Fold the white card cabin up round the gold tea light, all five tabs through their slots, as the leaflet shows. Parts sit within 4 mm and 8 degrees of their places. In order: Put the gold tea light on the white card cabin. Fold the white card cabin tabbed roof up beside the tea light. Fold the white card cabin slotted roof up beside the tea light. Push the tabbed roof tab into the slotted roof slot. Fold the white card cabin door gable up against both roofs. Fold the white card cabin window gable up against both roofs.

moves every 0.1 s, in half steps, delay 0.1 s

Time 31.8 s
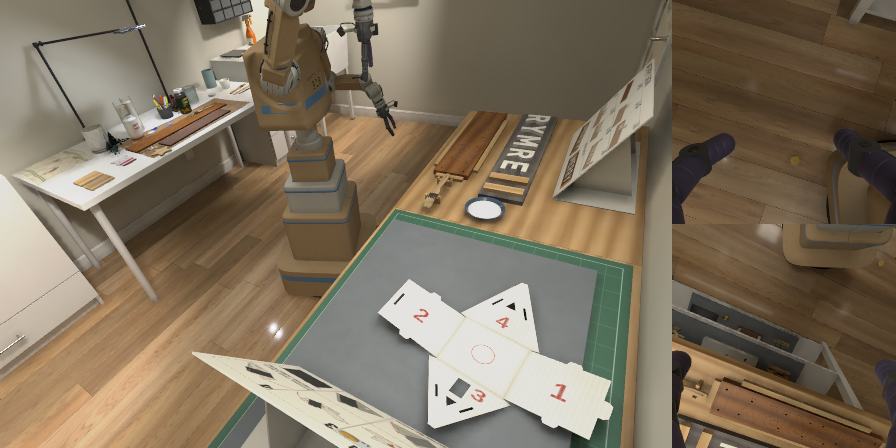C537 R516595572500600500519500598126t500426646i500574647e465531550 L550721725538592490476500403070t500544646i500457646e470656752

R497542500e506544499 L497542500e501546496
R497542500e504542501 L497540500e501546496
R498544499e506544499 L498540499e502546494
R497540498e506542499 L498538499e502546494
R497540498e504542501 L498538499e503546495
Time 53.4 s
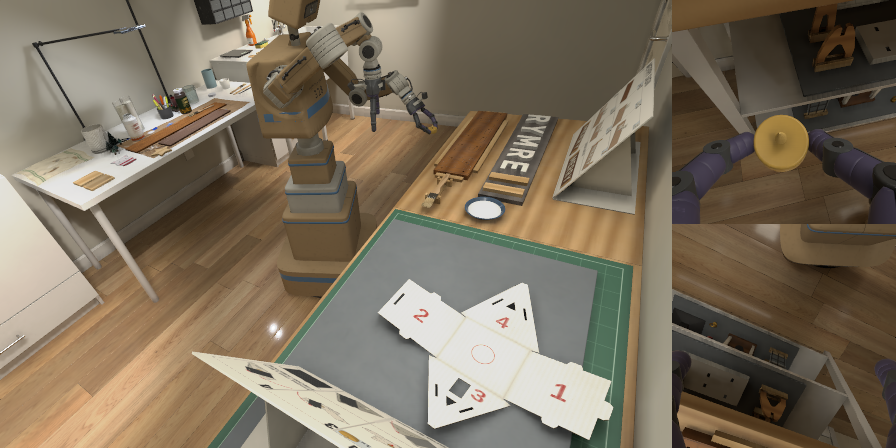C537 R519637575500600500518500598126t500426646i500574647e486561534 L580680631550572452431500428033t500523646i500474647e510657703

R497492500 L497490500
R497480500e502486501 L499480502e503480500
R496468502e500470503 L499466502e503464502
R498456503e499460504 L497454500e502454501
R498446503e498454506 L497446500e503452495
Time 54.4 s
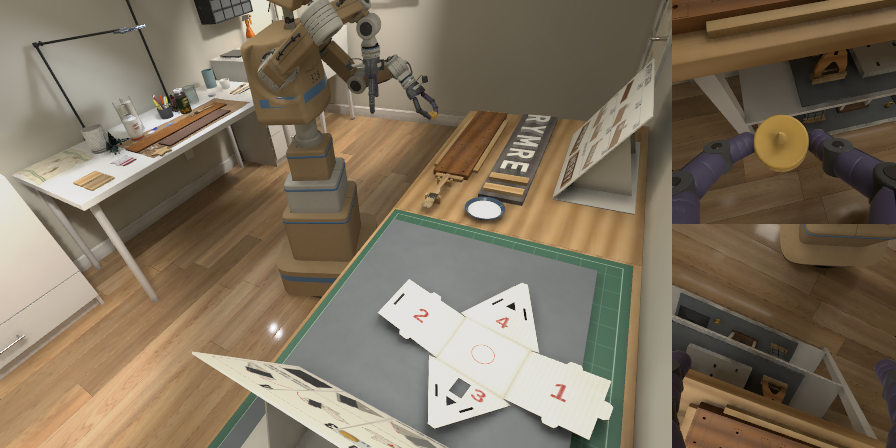C537 R519618575499600500518500598126t500426646i500574647e484544535 L580661630550572452431500428033t500523646i500474647e510639702

R498456503e500460503 L499456502e503454502
R499458502e503462502 L496458502e502456501
R499456502e500460503 L496456502e500456500
R499456502e500458503 L499456502e502454501
R498456503e503460502 L499456502e502454501
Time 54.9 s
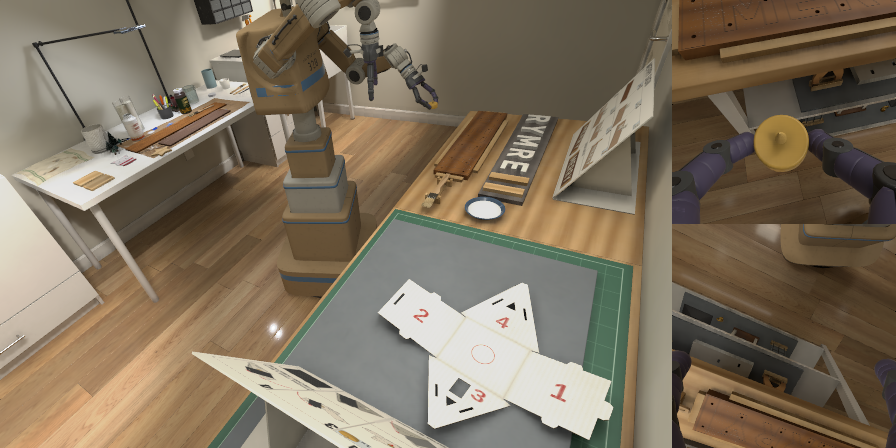C537 R519607575500600500518500598126t500426646i500574647e484532535 L581650630550572452431500428033t500523646i500474647e510628702

R496464502e504464501 L498464503e501456506
R496476502e504474501 L497476500e501464508
hold
hold
L498496503
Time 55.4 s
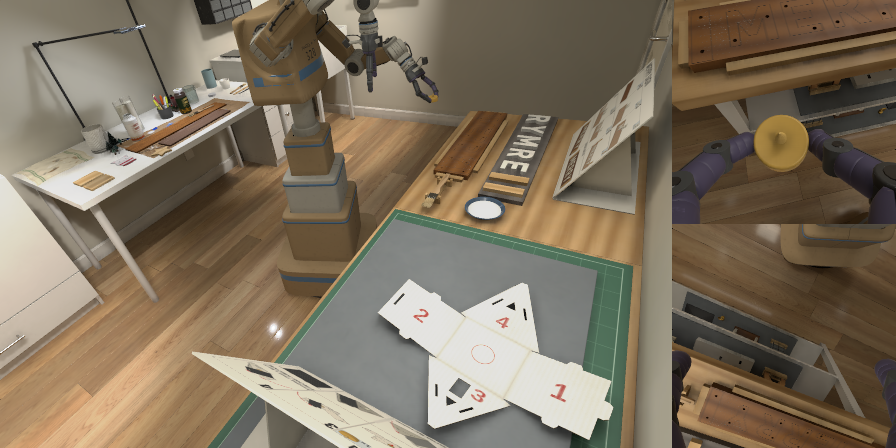C537 R519603575499600500518500598126t500426646i500574647e484527535 L580646630550572452431500428033t500523646i500474647e509621703

hold
hold
hold
B502496498
B504490496
B507482494
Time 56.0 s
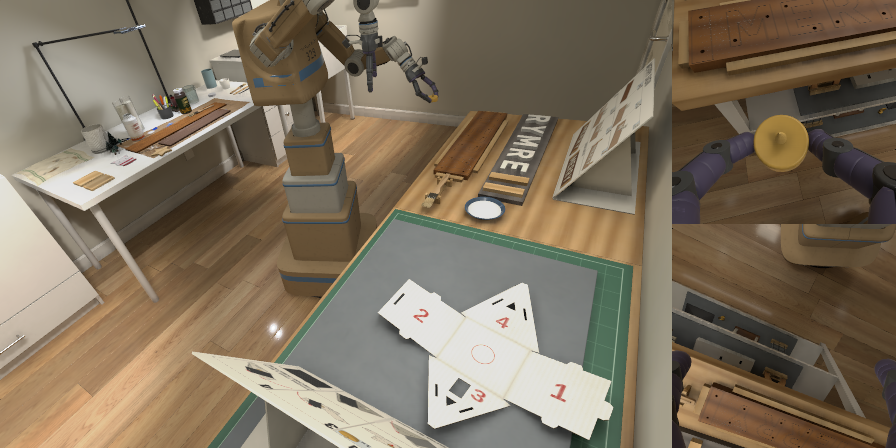C537 R519602574500600500519500598126t500426646i500574647e484527533 L581646629550572452431500428033t500523646i500474647e510621701

B510476492
B512470489
B514464487
B517458485
B519453484
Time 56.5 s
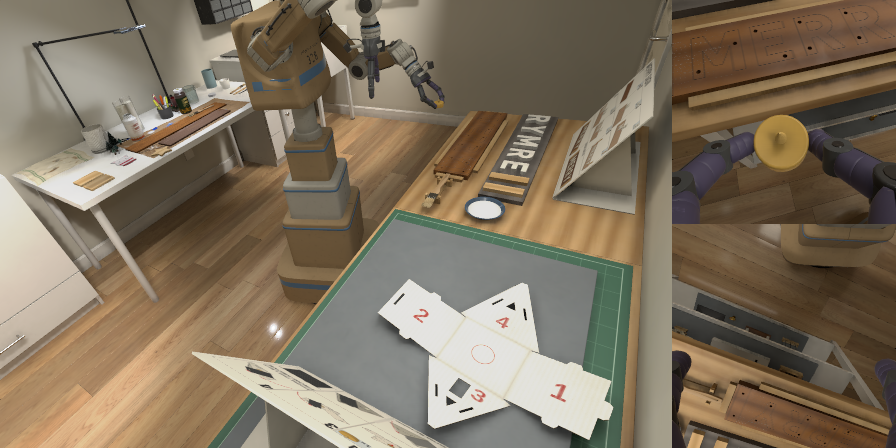C537 R519602555500600500522500597126t500426646i500574647e483527514 L583646608548572450428500430033t500523646i500474647e516621680

B520448482
B521444480
B523441479
B524438478
B526434476
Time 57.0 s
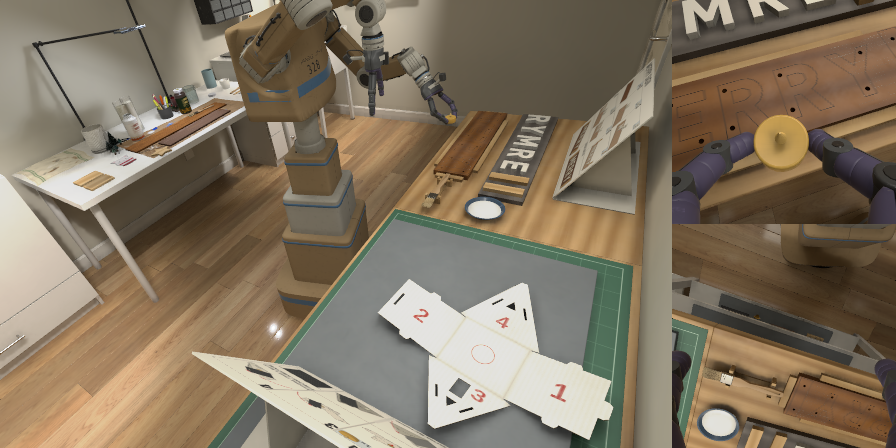C537 R517602519500600500529500596126t500426646i500574647e478527479 L585646567544572447423500436033t500523646i500474647e523621643

B526434476
B526432476
B527430475
B527431475
B526432476
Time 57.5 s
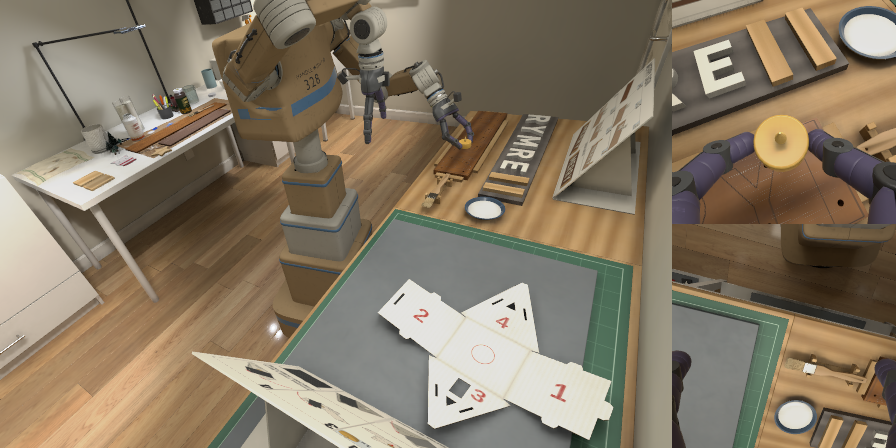C537 R512602474500600500538500593126t500426646i500574647e469527438 L583646516539572443418500443033t500523646i500474647e529621597

B525433477
B525435477
B524439478
B523441479
B521445481
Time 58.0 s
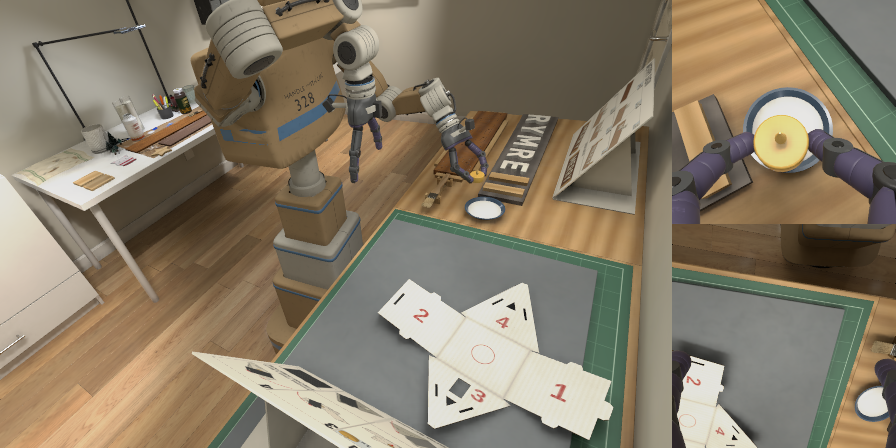C537 R503602432500600500546500589126t500426646i500574647e457527401 L577646468534572440413500450033t500523646i500474647e530621554

B519451483
B518454484
B515460486
B513466488
B511472490
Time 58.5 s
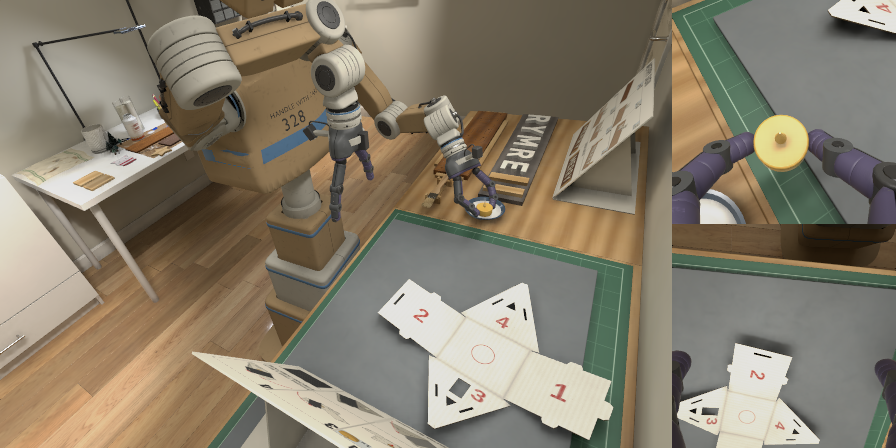C537 R494602403500600500551500586126t500426646i500574647e447527376 L571646435531572438410500455033t500523646i500474647e529621526

B509479492
B506486495
B503492497
hold
hold
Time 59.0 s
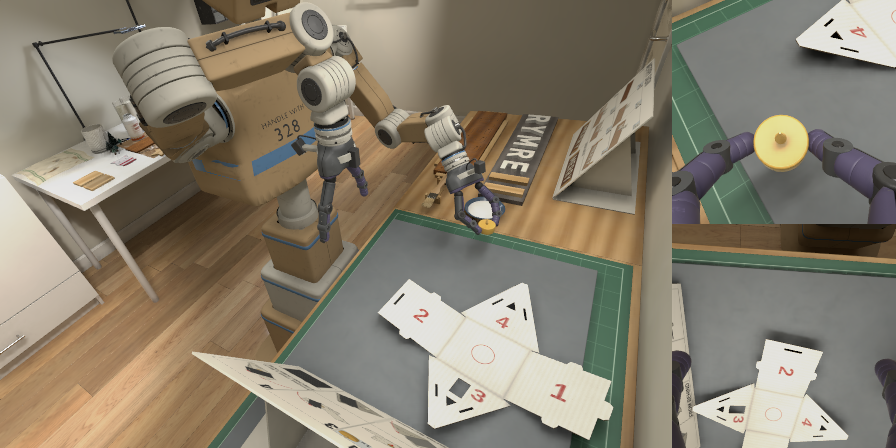C537 R490602393500600500553500585126t500426646i500574647e444527369 L568646423529572437410500457033t500523646i500474647e528621517

hold
R500498500
hold
hold
hold
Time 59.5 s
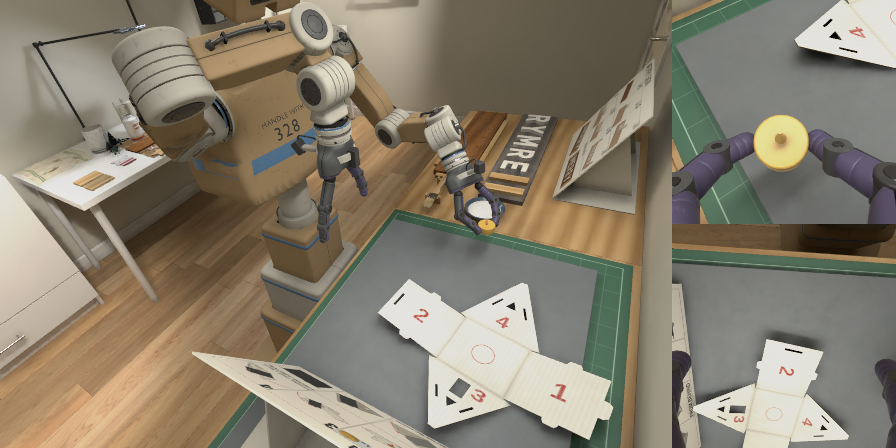C537 R491602393500600500553500585126t500426646i500574647e444527369 L568646423529572437409500457033t500523646i500474647e528621517

R515520496500502500500e513502506
R533544489500506500500e525502513
R547564482500510500500e542522510
R557574479498512499500e553542505
R562582475500512497500e559554507
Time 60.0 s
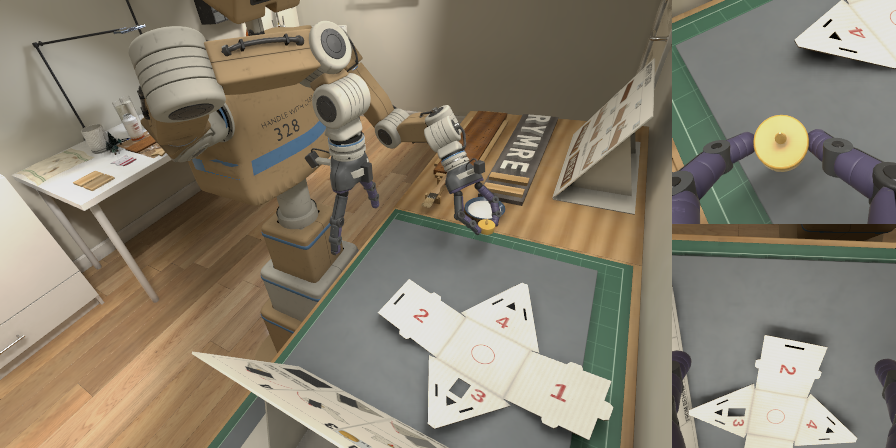C537 R498613390499600500557500582126t500426646i500574647e452531371 L568646423529572437410500457033t500523646i500474647e528621517

R562582475500512497500
R558586477500512497500
R555588478500512497500
R544588482498510496500
R533588489497508498500
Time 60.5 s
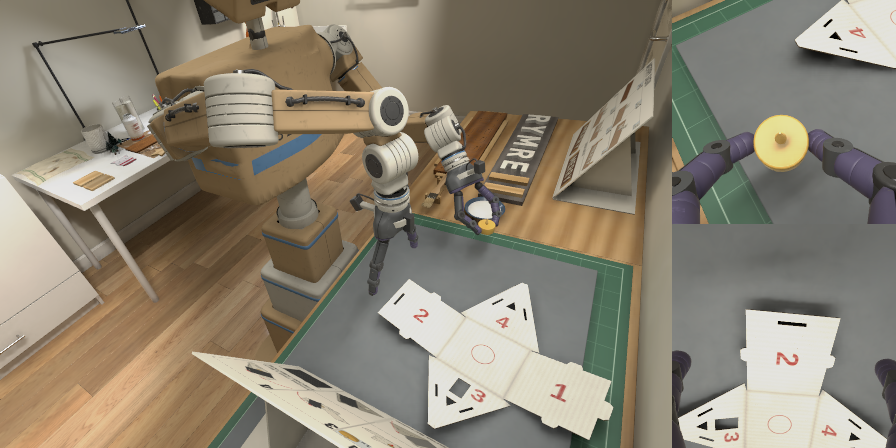C537 R514636383499600501566500575126t500426646i500574647e466547375 L568646423529572437410500457033t500523646i500474647e528621517

R516576494498506499500
R506560499500504497500
R500532500
R499508502
hold
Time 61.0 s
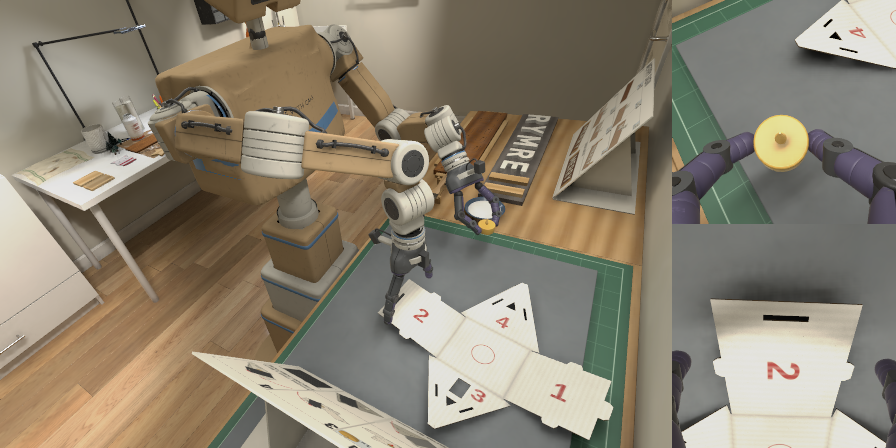C537 R518652381500600500568500573126t500426646i500574647e469556376 L568646423529572437410500457033t500523646i500474647e528621517

hold
hold
hold
R498496503
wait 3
R498512503
R498526503
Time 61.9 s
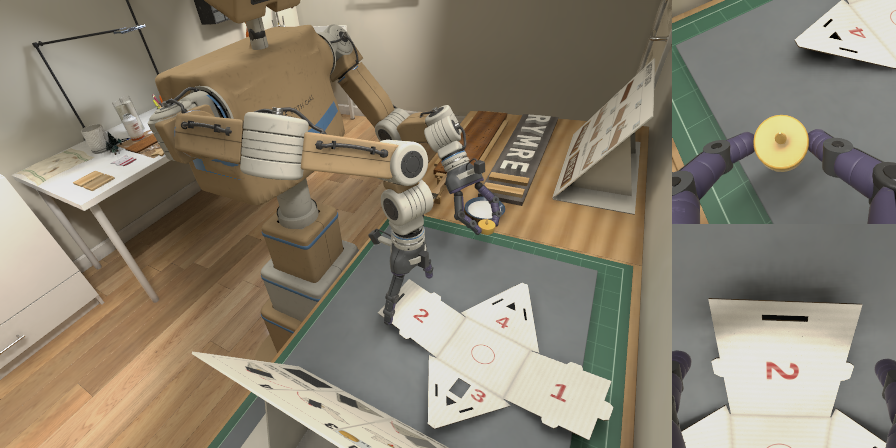C537 R518652382500600500568500573126t500426646i500574647e469557376 L568646423529572437409500457033t500523646i500474647e528621517

R496534502
R497532500
R497528500
R496522502
R498512503500500500500
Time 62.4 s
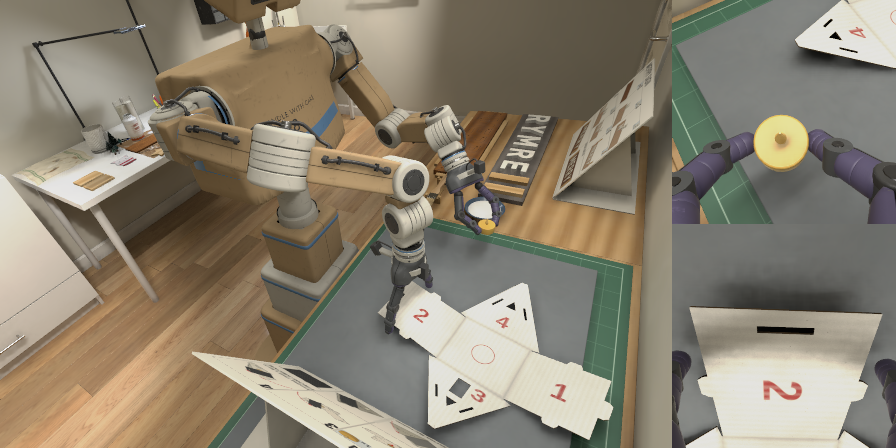C537 R518661382500600500568500573126t500426646i500574647e470563377 L568646423529572437410500457033t500523646i500474647e528621517

hold
hold
hold
R497496500t500512500i500488500
hold
Rt500510499i500490499
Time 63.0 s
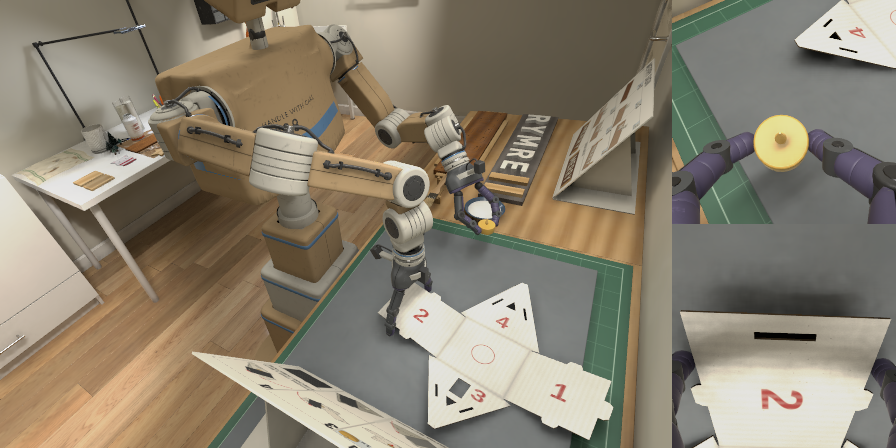C537 R518662382500600500568500573113t500435647i500564647e471563377 L568646423529572437409500457033t500523646i500474647e528621517

Rt500499501i500499501
Rt500502502i500493503
Rt500506503i500488504
R492496501500494500500i500489503
R482494502500484500500t500510501i500488501e496488492
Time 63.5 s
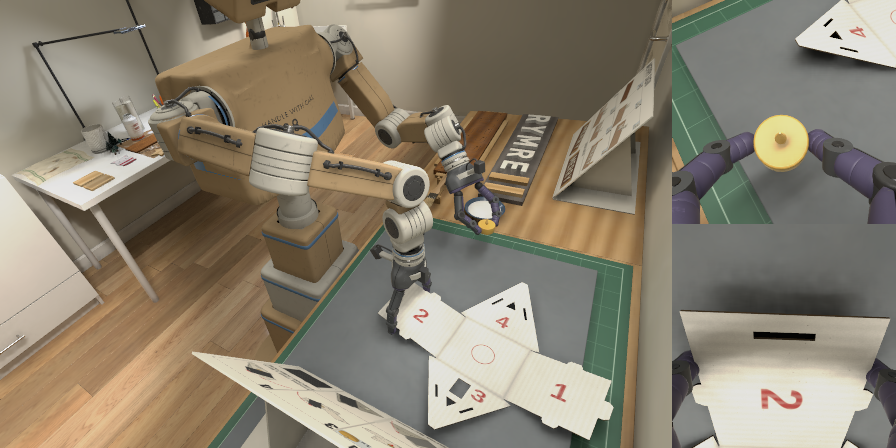C537 R517662382500600500567500574112t500435647i500563648e470563377 L568646423529572437409500457033t500523646i500474647e528621517

R468494497500470500500i500488501e486482485
R456496493500454500500e475488473
R453496486500442500500e470492469
R456498483500438500500e471494472
R466496478500438500500e475500477
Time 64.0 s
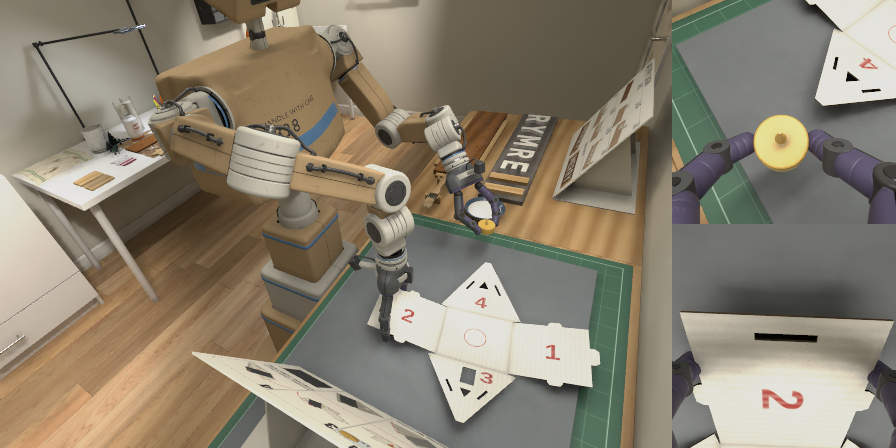C537 R507661379500600500530500595111t500436647i500563647e463559370 L568646423529572437409500457033t500523646i500474647e528621517

R475496477502440501500e482502484
R485498477500440503500e491502491
R495496477499440502500e496508495
R505496476500440500500
R514496480500440500500e511510505
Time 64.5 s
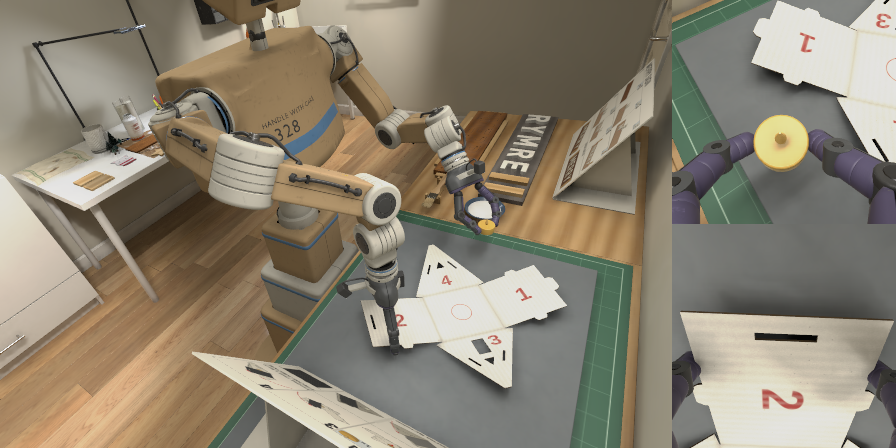C537 R504661372500600500475500597111t500436647i500563647e460560367 L568646423529572437410500457033t500523646i500474647e528621517

R524496483498438499500e518514513
R533498489498440499500e525518523
R541498495500440500500
R550496499500438500500
R545496502498446499500e542518542
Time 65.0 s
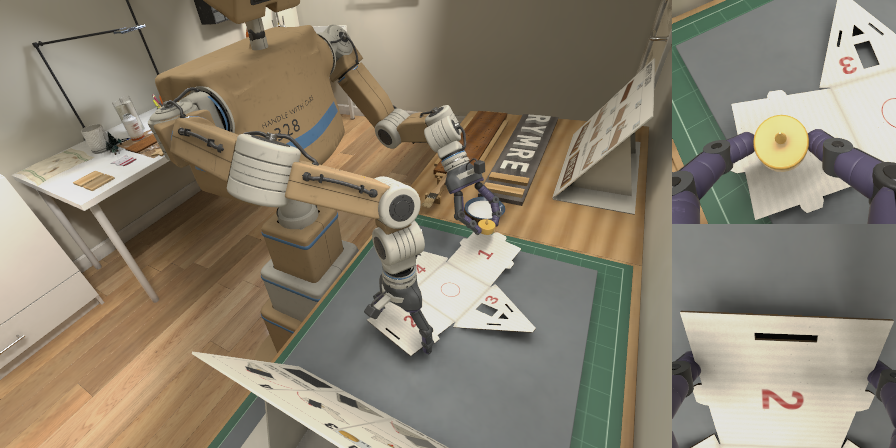C537 R514661368499600500427499569111t500436647i500563647e467563373 L568646423529572437410500457033t500523646i500474647e528621517

R534496507498460499500e532524535
R520498507498478499500
hold
hold
R496496502500500500500
